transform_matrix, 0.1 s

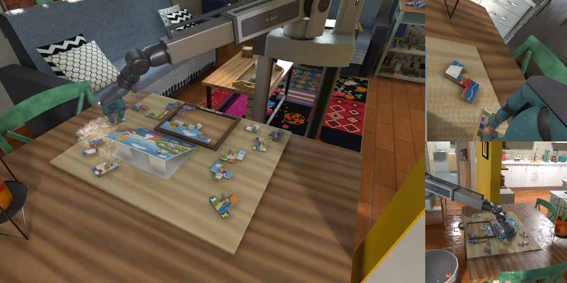R 660 -541 77, 0 -1 -100, 59 -81 1, 0, tips 15 40 122, 18 62 123, 6 37 87, -9 31 78, -19 32 70. Base. Camera 1240 93 596, -72 -31 -63, -39 92 0
matrix: 0.811 0.585 0.001 0.660 0.585 -0.811 -0.006 -0.541 -0.003 0.005 -1.000 0.077; gripper: 0.000; thumb: 0.015 0.040 0.122; index: 0.018 0.062 0.123; middle: 0.006 0.037 0.087; ring: -0.009 0.031 0.078; little: -0.019 0.032 0.070
base: 0.000 0.000 0.000

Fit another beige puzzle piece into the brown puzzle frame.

matrix: 0.652 0.758 0.001 0.645 0.758 -0.652 -0.004 -0.508 -0.003 0.004 -1.000 0.087; thumb: 0.015 0.045 0.120; index: 0.018 0.059 0.122; middle: 0.006 0.036 0.087; ring: -0.008 0.031 0.078; little: -0.018 0.032 0.071
